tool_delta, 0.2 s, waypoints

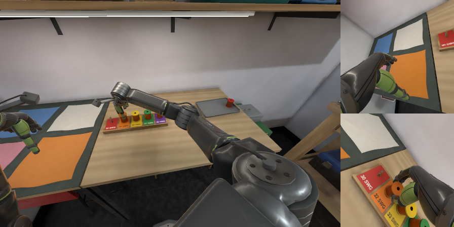R -273 446 511, 0 100 0, -58 0 82, 30, tips 15 23 124, 24 67 125, 6 70 125, -10 43 56, -22 42 51. L -455 326 254, 0 100 0, 63 0 -78, 96, tips 15 12 123, 21 -106 124, 4 -106 125, -13 -107 122, -28 -104 102. Base. Head -39 40. Camera 1335, 0 65 76, 100 0 0

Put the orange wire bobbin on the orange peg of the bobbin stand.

R500500501500500500504t500497500i500503500m500503500r500499500l501499501 L500500500 B500500500
